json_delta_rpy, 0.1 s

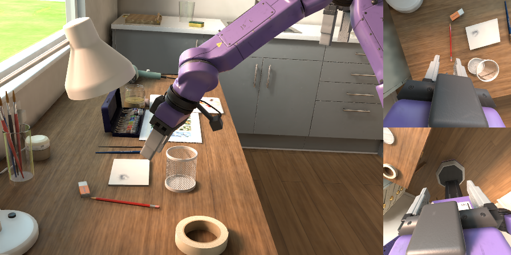R 359 4 398, 0 0 -100, 0 -100 0, 94. L 514 481 170, 38 21 -90, 39 -92 -5, 37. Camera -74 1011 548, 62 -69 -38, -72 -69 6

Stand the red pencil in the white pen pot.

{"left": {"position": {"x": 12.7, "y": 2.6, "z": -18.4}, "rotation": {"roll": 0.9, "pitch": -2.1, "yaw": 1.8}, "grip": 0.32}}
